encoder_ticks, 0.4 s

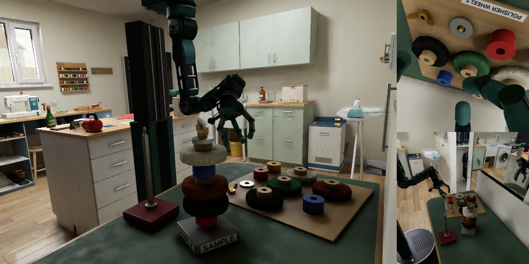R joints 21 -2 119 -49 -96 -73, 393 -235 159, 44 -36 -82, 64 77 1, 53, tips 0 -69 153, 7 4 152, -24 14 152. Torso joints 828. Base. Camera 585 -1089 352, -38 91 -18, 92 38 -5
2283,2029,3400,1493,952,1221,53,0,-69,153,7,4,152,-24,14,152,828,0,0,2048

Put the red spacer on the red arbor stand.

2181,2065,3220,1499,1022,1325,54,0,-69,153,7,4,152,-24,14,153,828,0,0,2048
